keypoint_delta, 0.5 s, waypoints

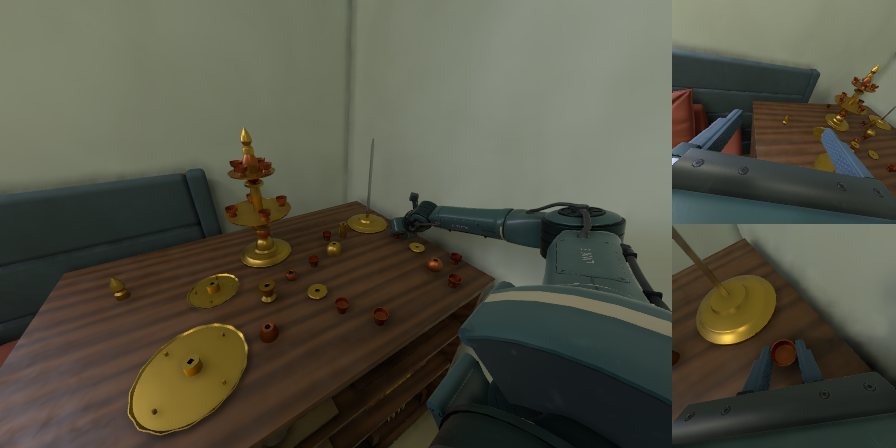R 224 415 702, -11 69 72, 99 -1 16, 32. L -519 102 53, -22 29 93, 97 0 23, 110. Base. Head -39 29. Camera 440, 0 48 88, 100 0 0

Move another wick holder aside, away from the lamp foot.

R505463484514499499450500493 B500500500 E499500
